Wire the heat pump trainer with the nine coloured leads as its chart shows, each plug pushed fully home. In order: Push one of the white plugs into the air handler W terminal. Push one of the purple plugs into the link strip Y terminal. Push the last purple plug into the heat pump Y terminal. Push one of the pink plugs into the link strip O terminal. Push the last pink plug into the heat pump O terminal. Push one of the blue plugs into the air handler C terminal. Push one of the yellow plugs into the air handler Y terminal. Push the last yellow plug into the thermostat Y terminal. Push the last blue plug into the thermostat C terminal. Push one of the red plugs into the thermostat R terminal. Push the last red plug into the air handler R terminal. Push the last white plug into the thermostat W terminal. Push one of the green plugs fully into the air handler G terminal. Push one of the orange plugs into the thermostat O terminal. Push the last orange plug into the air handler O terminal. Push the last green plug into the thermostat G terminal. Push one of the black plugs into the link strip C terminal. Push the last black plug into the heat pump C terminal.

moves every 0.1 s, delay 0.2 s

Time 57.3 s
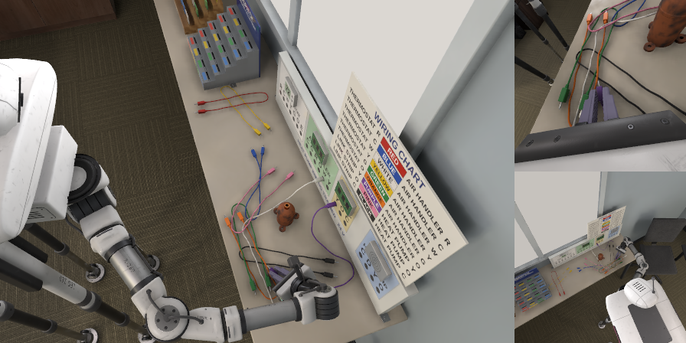C558 R516763327452571552574500568011e455711285

R502464497496506497500e492469491
R503458496494509495500
R505455495492512494500
R505455495491513493500
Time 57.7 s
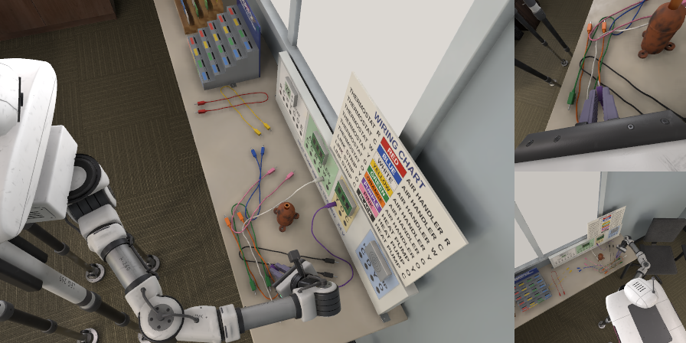C558 R516752326456574552577500564011e453701283

R506456495490513493500
R506457494490514495500
R506457494490515495500e487462500
R507456494490515496500e488467502
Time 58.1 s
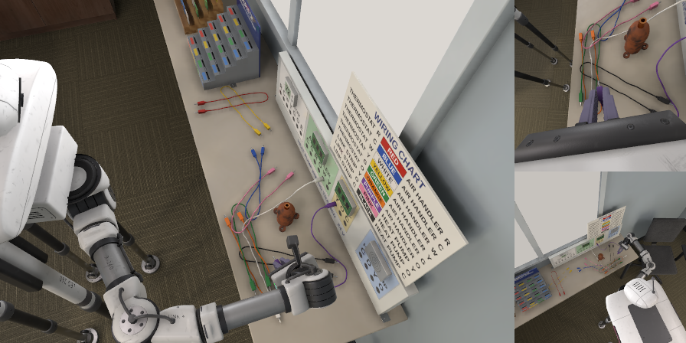C558 R518733324474584547587500549011e446687279

R507454493490515497500e491470505
R506454492490515497500
R503453490490516498500
R497454486491516499500
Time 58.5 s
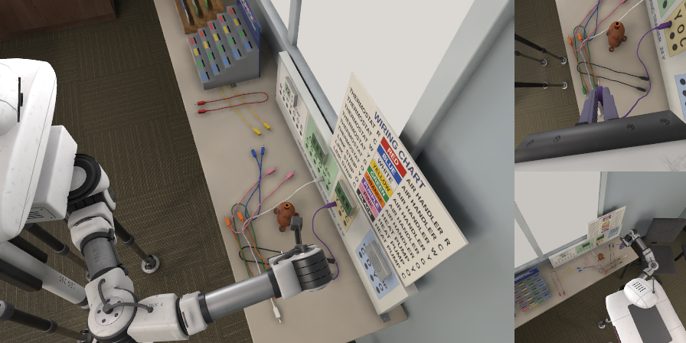C558 R521713321489592538596500527011e441672280

R491456481492516499500e486481502
R486459477494517500500e485492497
R484464474496517500500e486497494
R487480477497517501500e486500494
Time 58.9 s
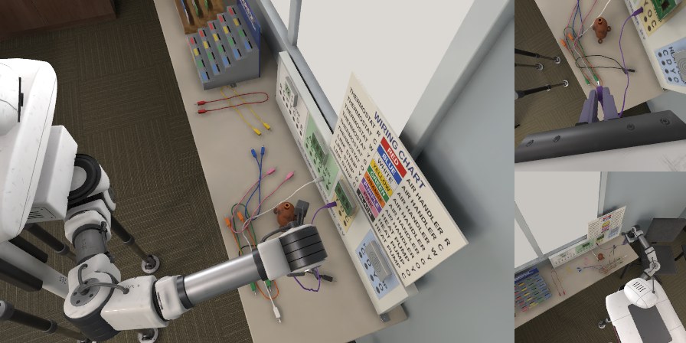C558 R520693315499597526600500503011e435659282

R493499481498517501500e490507492
R501523486500517500500e493520487
R506541490501517499500e493525485
R508550492503516499500
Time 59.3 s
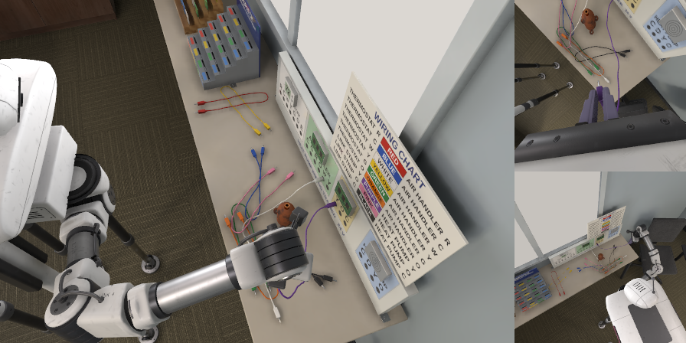C558 R515684305505598521597500477011e430660279

R509551493504516498500
R510551494506516497500
R512549495507516495500
R518543498507516494500
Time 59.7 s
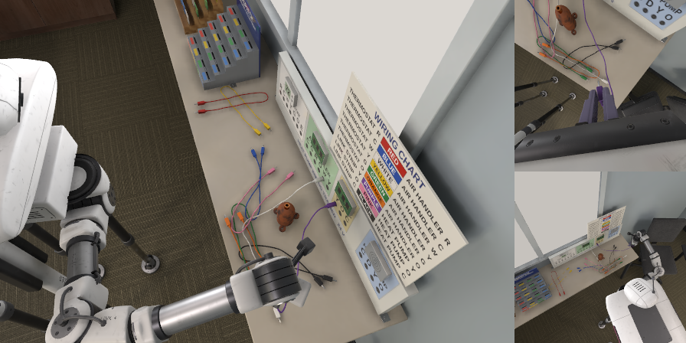C558 R518704301512597523588500453011e426671273

R525534501507516494500
R533525507507516493500
R540518511508515491500
R542514512508515490500
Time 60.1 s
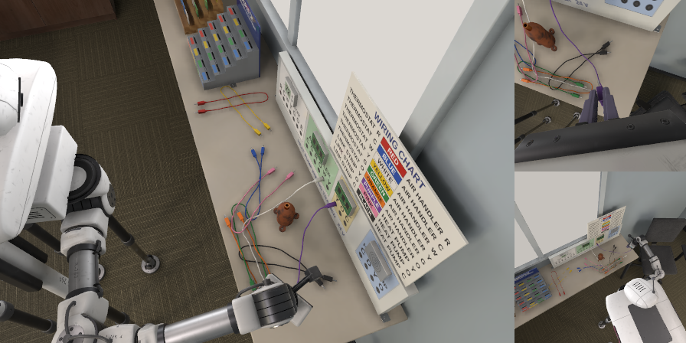C558 R524721300523593528576500435011e424683269

R542513512507514490500
R541512512506514489500
R541512512506514489500
R540512512506514488500
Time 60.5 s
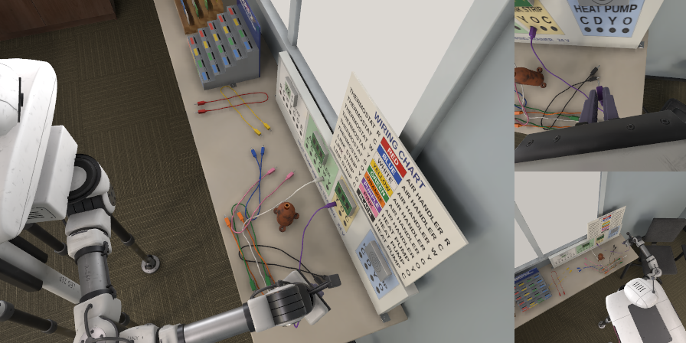C558 R544730305543585531558501418011e430691270

R539513511505513488500
R535515510504511490500
R531517510503508492500
R524517507501505495500
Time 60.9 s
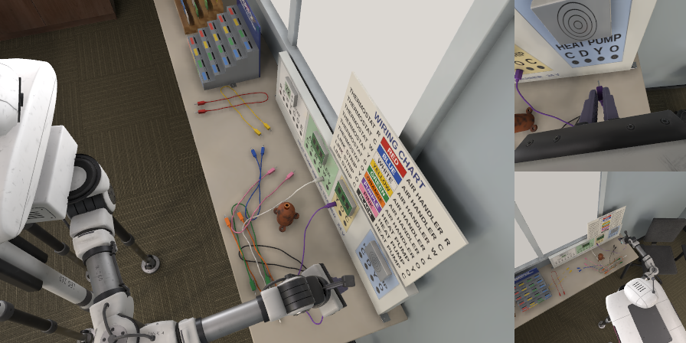C558 R559735310560575528542500409011e437697273

R517514505500502498500
R511508503
R507504502
R503501501
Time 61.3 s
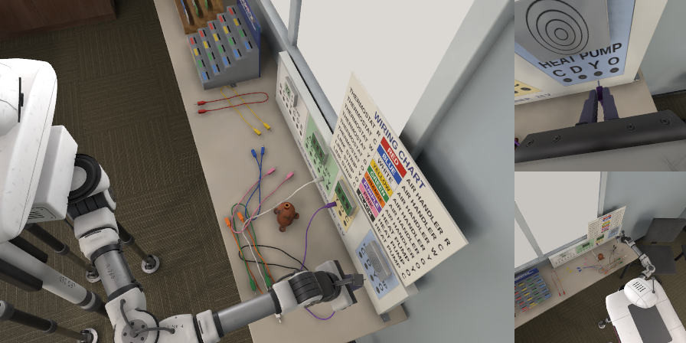C558 R572743314570568524532500405011e444702277

hold
R500499500
hold
hold
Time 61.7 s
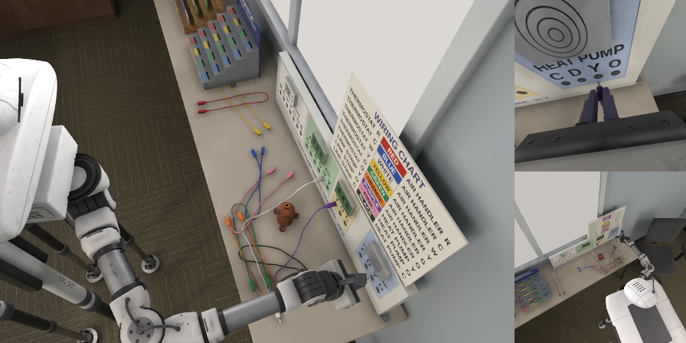C558 R573744315570568524532500405011e445703278

hold
hold
hold
hold
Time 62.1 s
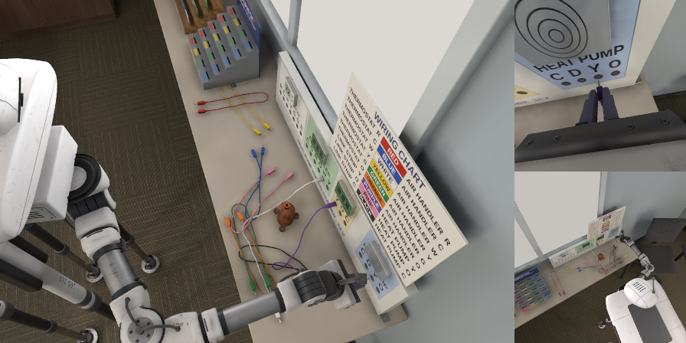C558 R573744314570568524532500405011e445703278

hold
hold
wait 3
R502499500500501500500
R504499501
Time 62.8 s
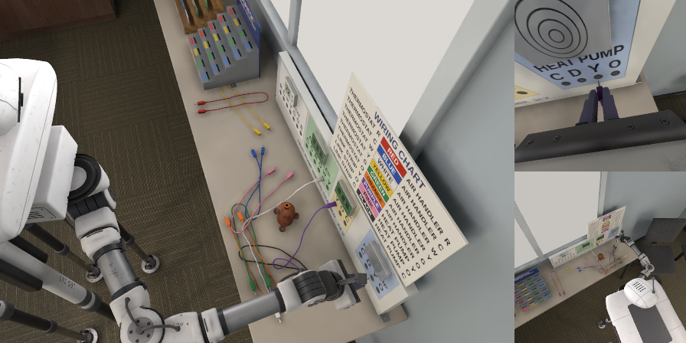C558 R573744314570568524532500405011e445703278

R505499502
R507499502
R508499502
R509500503
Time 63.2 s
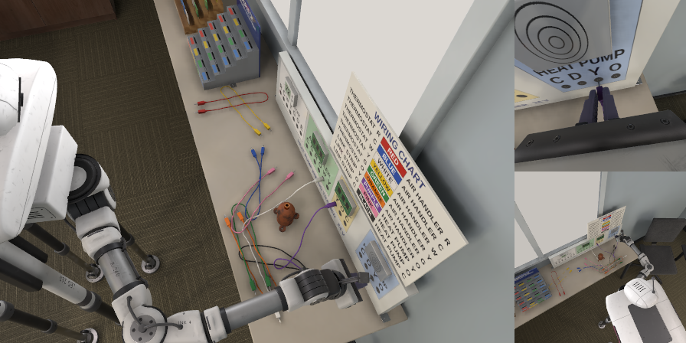C558 R575744315570568523531500405011e447702278

R511500504500501499500
R511501504
R511501504
hold
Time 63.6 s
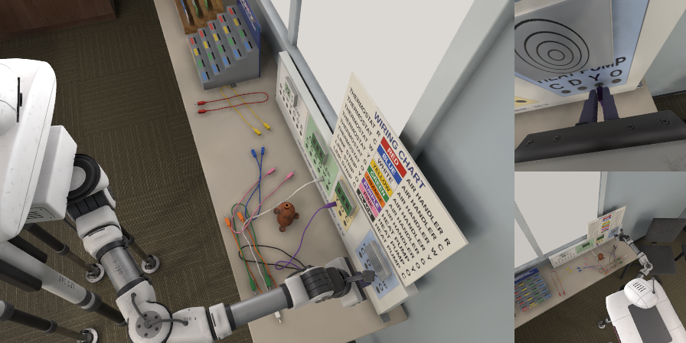C558 R578743316569568522531500405011e450702280

hold
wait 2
R503502501500500498517
R501502500
R501502500501500499500
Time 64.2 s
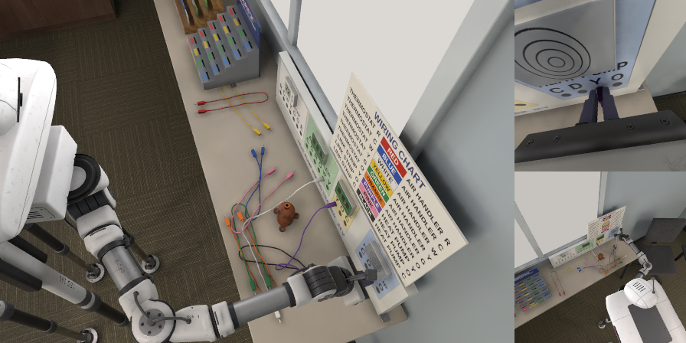C558 R579743316570568522531500405011e451702281

hold
R500499500
hold
hold
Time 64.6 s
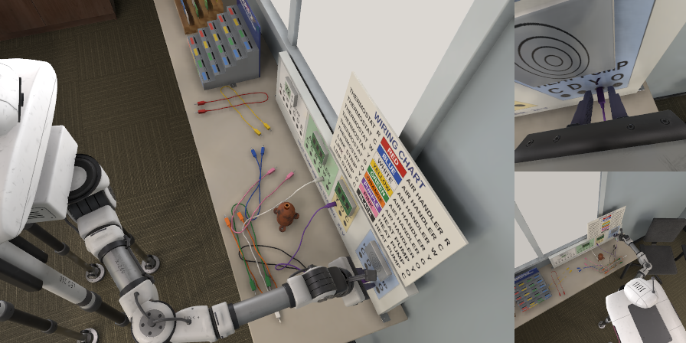C558 R579744316570567523531500405028e451702281

hold
R497494500500500500504
R493488500
R487484505500499500500
R481483513500497500500
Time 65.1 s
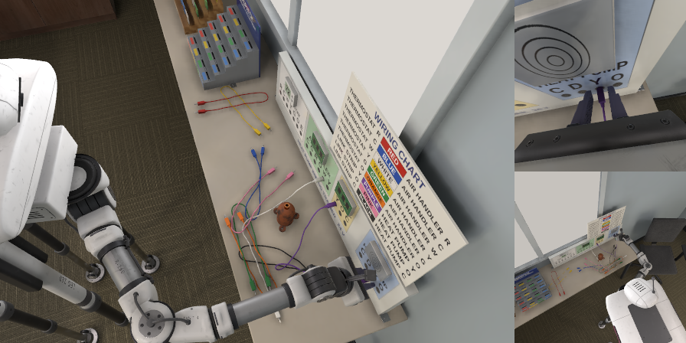C558 R579743316570567523531500405028e450702281

R477488527499495501500
R476495539499493501500
R478499546500492501500
R478499548500492501500
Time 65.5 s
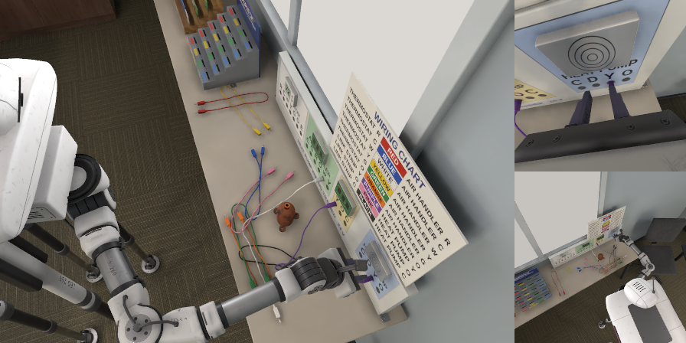C558 R571736322569568525534500406032e446697278

R478499550500492501500
R478500551500492501500
R479500551500492501500
R479500550500492501500
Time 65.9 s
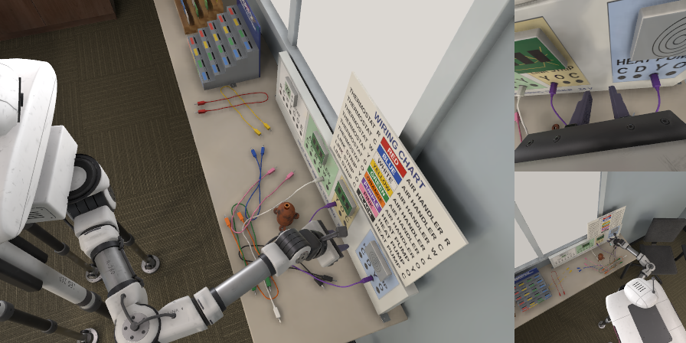C558 R561736343565568533545500411032e446695278

R478499549500492501500
R478499550500492501500e513492510
R479500550500492500500e516492513
R479500550499492500500e518497514
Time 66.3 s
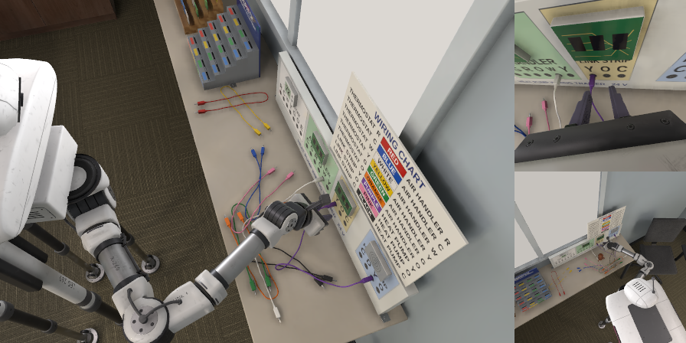C558 R552735365560569540556500417032e450694281

R478499550499492501500e520498517
R478500549500492501500e519498517
R479504548500492501500
R481509545500493501500
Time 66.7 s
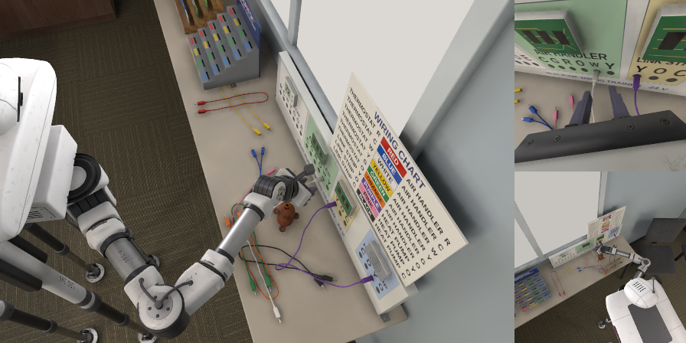C558 R542735387554570546565500424032e458691287

R483521537500494500500
R488531528500496500500
R493537517500497500500
R496539508
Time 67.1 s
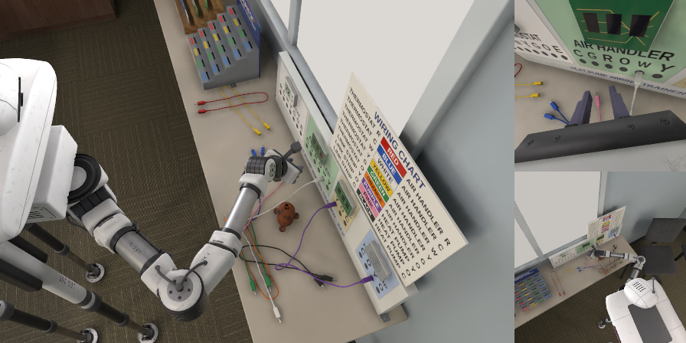C558 R534740407549571551573500431032e466693295

R498534503
R500525501
R500515500
R500506499
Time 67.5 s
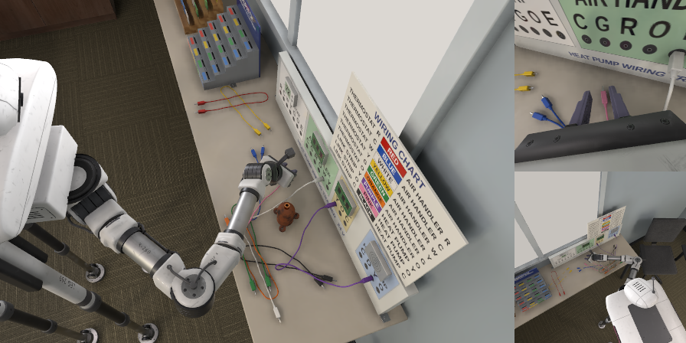C558 R532756412547571553574500433032e469704299

hold
R500500500
hold
hold
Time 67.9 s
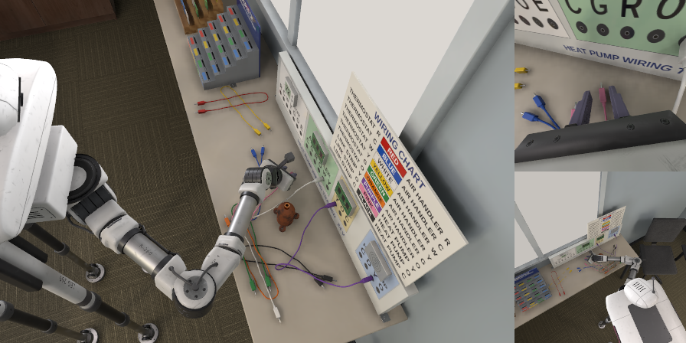C558 R532760412547571553574500433032e468707299

hold
R501505500500502500500e501500501
R502510499500503500500e501505502
R502509500500502500500
R501506500500501500500
hold
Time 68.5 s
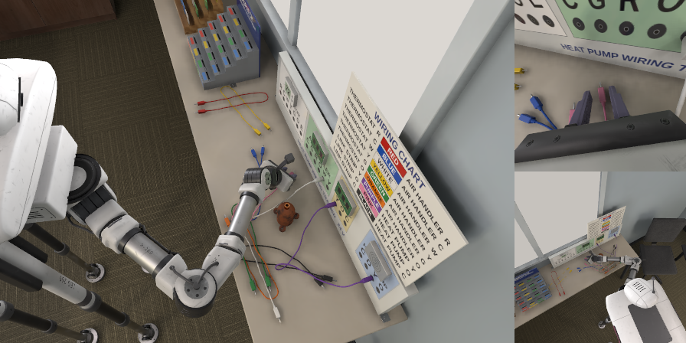C558 R532762411549571551573500431032e469707299

hold
hold
R500500500500500500468
hold
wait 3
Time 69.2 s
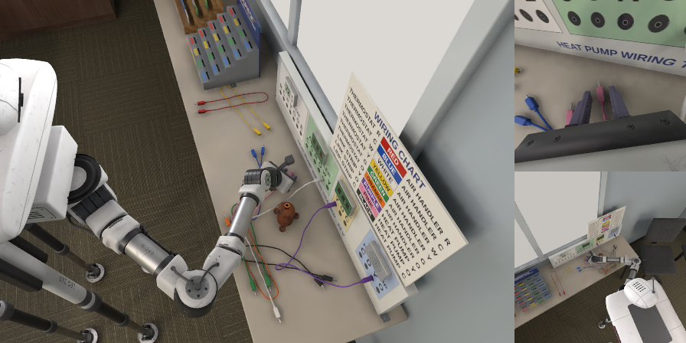C558 R532764411549571551572500431032e469709299

hold
hold
hold
hold
hold
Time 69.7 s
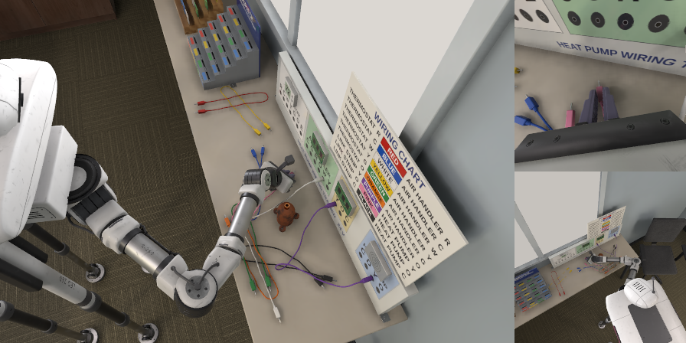C558 R532764411549571551572500431011e469709299

R500494500
R499486500
R498475499500501500500
R496465497
R492457495501501500500
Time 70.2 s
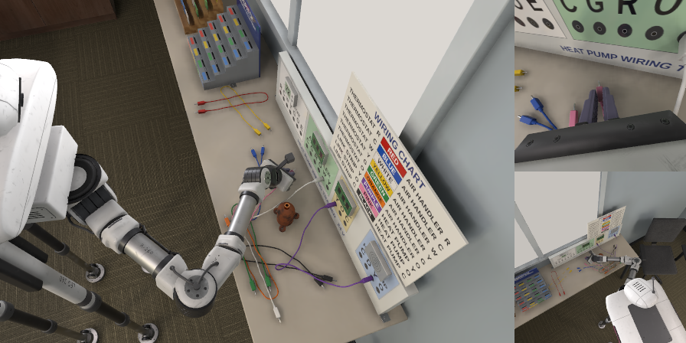C558 R532759411549571551572500431011e469707299

R487453492501502499500
R482453489501504498500e487471486
R477454487502505498500
R474456485502505498500
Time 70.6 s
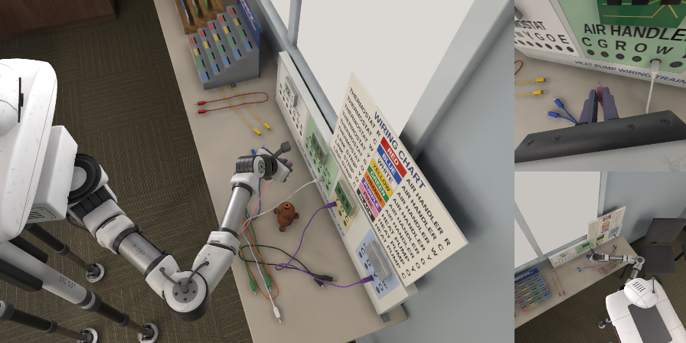C558 R528740408552569550570500429011e466698296

R472457484502505498500
R471458484502505498500
R472458483501505498500
R472458483501505498500e475477486
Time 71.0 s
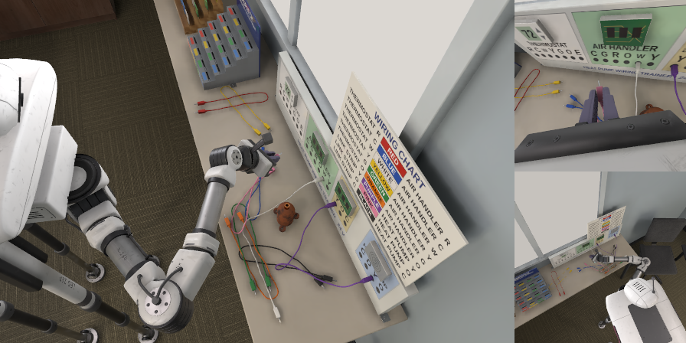C558 R516721402558566548564500423011e458687288

R472457484502505498500e473477487
R473456484502506498500
R476456484502506498500
R483454487502505498500
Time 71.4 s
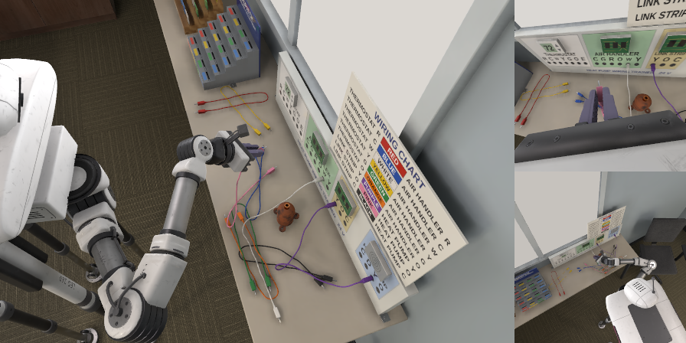C558 R503702394564563545558500418011e447677282

R493450491502505497500
R502447494502506497500
R508446496501506497500
R510446497501506497500
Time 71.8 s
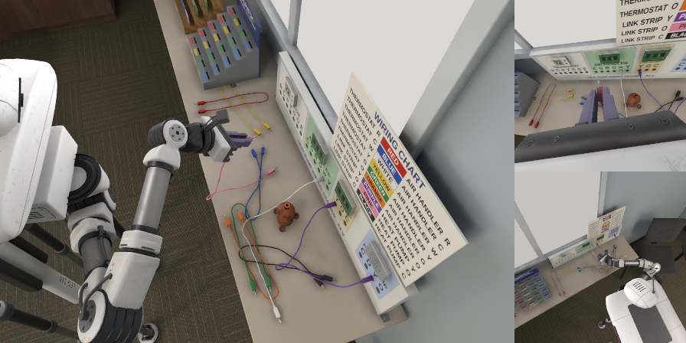C558 R497681389570559541551500414011e438669279

R511445497502505497500e512486514
R511445497502505497500e523495517
R511446496502506497500e524493520
R511446497501506496500e526493523
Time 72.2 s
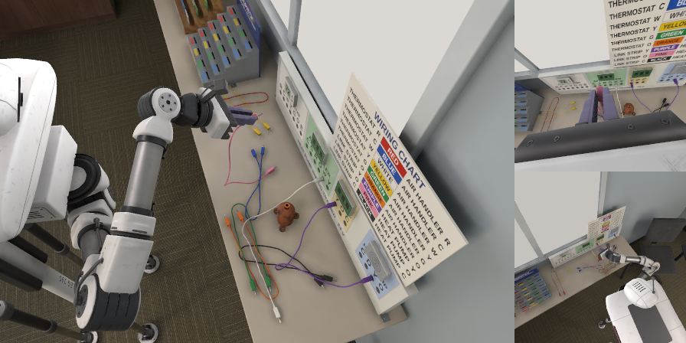C558 R501657387575555536543500410011e440660284

R510445497501506496500e527492527
R509448497501505497500e516484525
R507450498500504497500e502476520
R504453499500503498500e500477520
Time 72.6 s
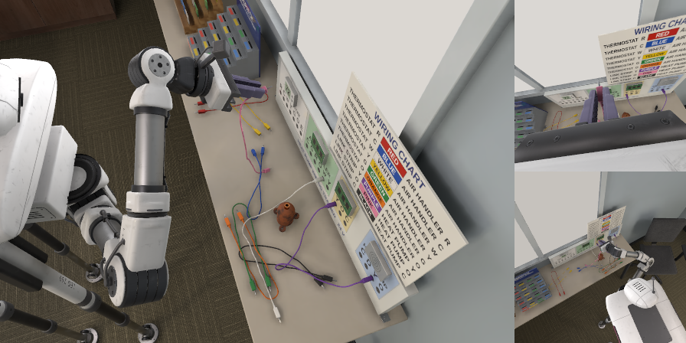C558 R506633386580552531536500407011e451657294

R502458500e507485522
R501466500e507488519
R500473500
R500483500
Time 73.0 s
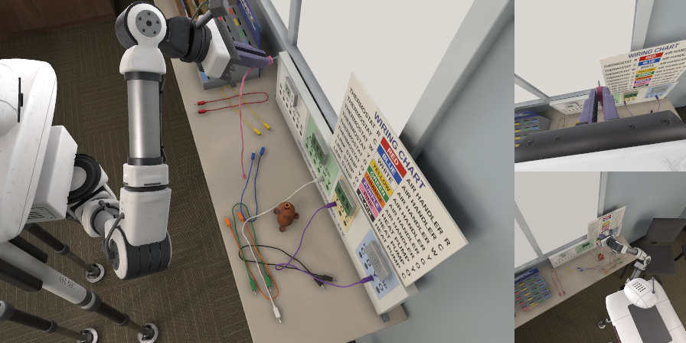C558 R507616385582550528533500405011e453648304

R500492500
hold
hold
hold
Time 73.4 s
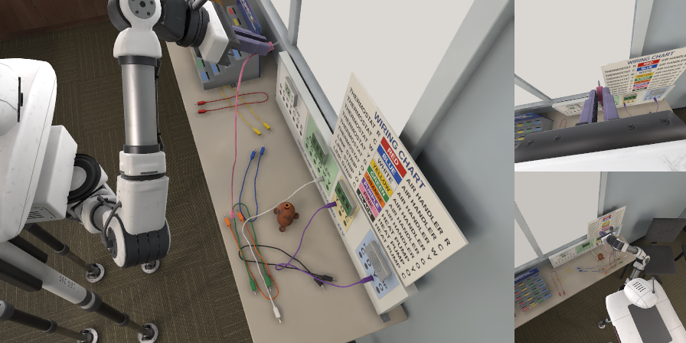C558 R508607385582550528532500405011e453644308

hold
hold
hold
hold
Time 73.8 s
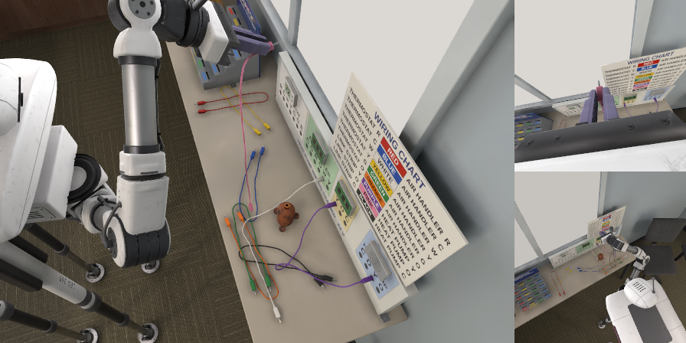C558 R508607385582550528532500405011e453644308

hold
hold
hold
hold
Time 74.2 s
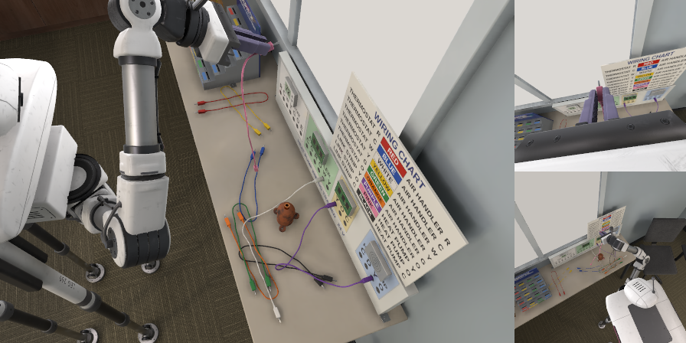C558 R508607385582550528532500405011e453644308

hold
hold
hold
hold
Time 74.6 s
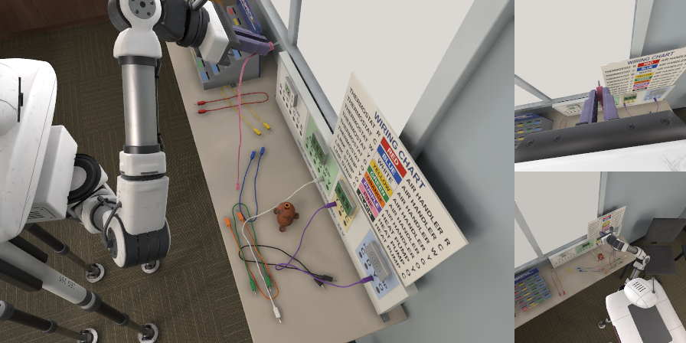C558 R508608385582550528532500405011e453644308

hold
hold
hold
hold
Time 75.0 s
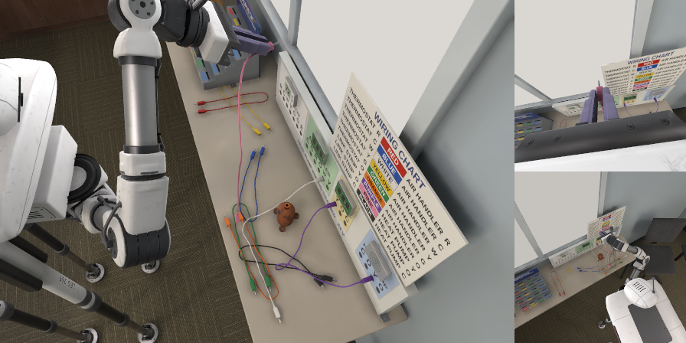C558 R508608385582550528532500405011e453644308

hold
hold
hold
hold
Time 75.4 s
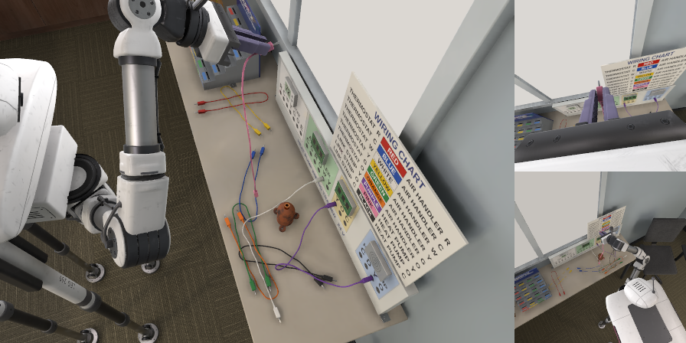C558 R508608385582550528532500405011e453644308

hold
hold
hold
hold
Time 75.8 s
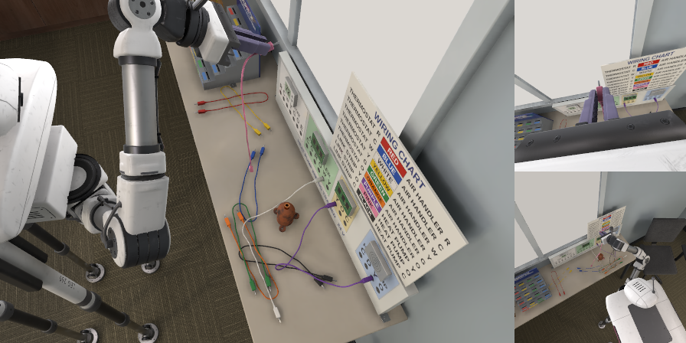C558 R508608385582550528532500405011e453644308

hold
hold
hold
hold
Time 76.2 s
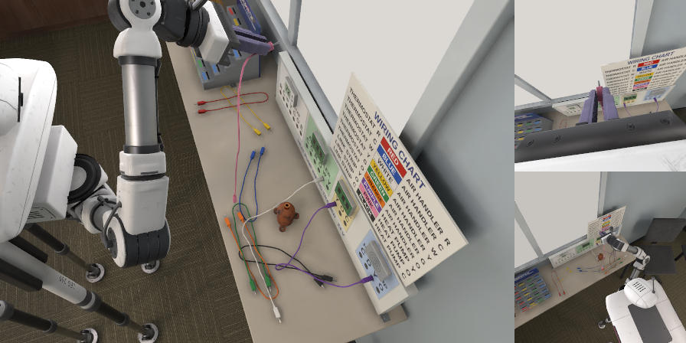C558 R508607385582550528532500405011e453644308

hold
hold
hold
hold
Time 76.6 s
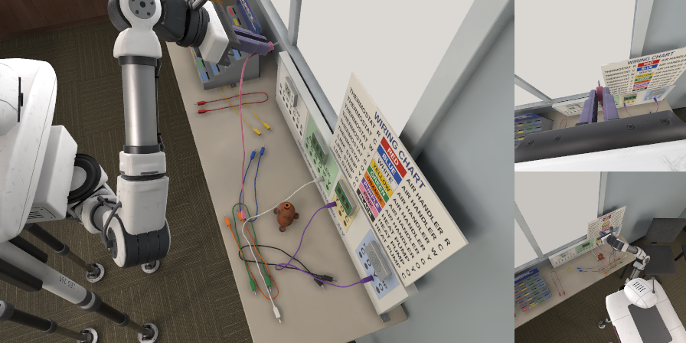C558 R508608385582550528532500405011e453644308

hold
hold
hold
hold
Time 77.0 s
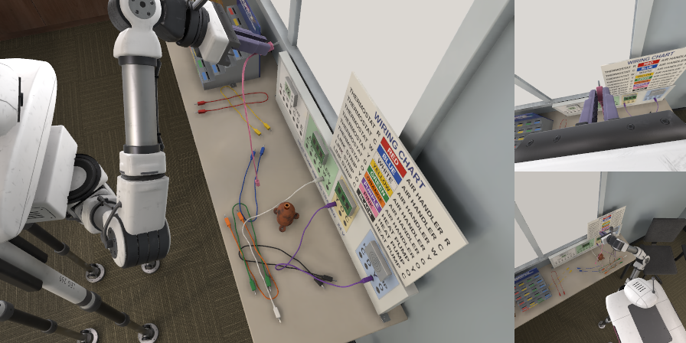C558 R508608385582550528532500405011e453644308

hold
hold
hold
hold
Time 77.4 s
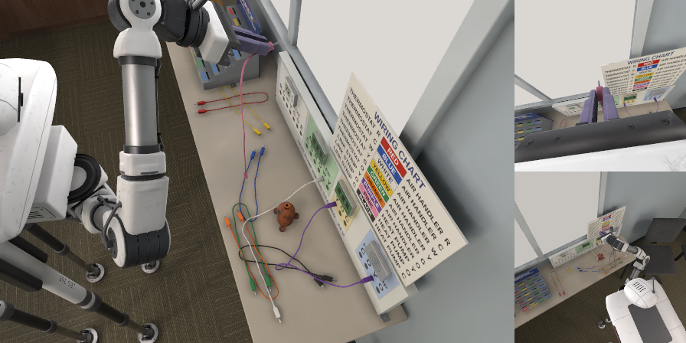C558 R508608385582550528532500405011e453644308

hold
hold
hold
hold
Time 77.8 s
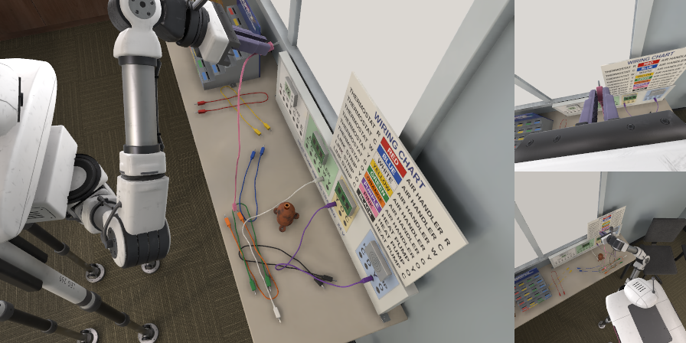C558 R508607385582550528532500405011e453644308

hold
hold
hold
hold
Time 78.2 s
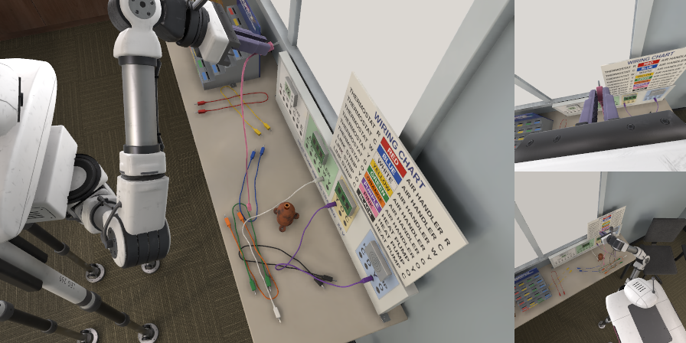C558 R508608385582550528532500405011e453644308

hold
hold
hold
hold
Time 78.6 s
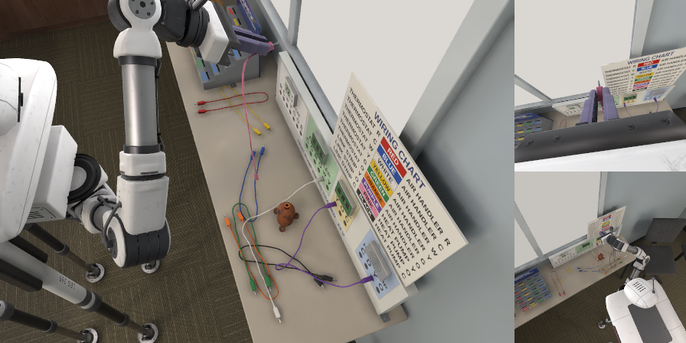C558 R508608385582550528532500405011e453644308

hold
hold
hold
hold
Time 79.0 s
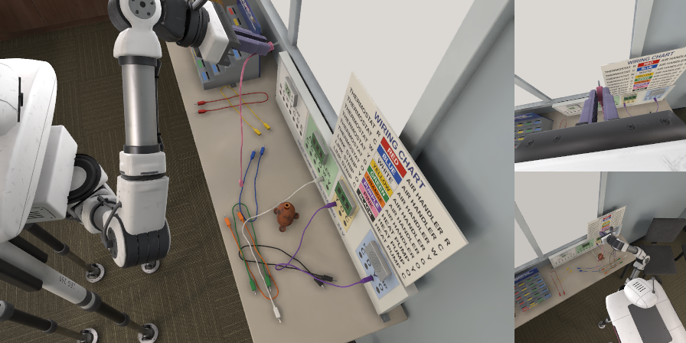C558 R508608385582550528532500405011e453644308

hold
hold
hold
hold
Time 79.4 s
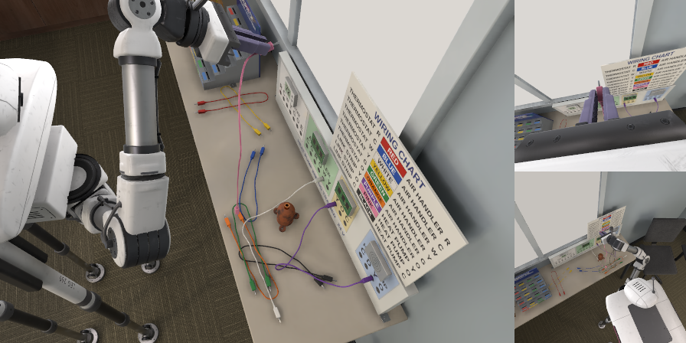C558 R508607385582550528532500405011e453644308

hold
hold
hold
hold
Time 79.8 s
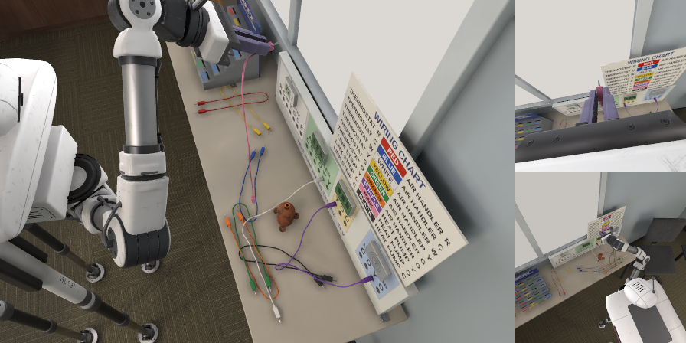C558 R508608385582550528532500405011e453644308

hold
hold
hold
hold
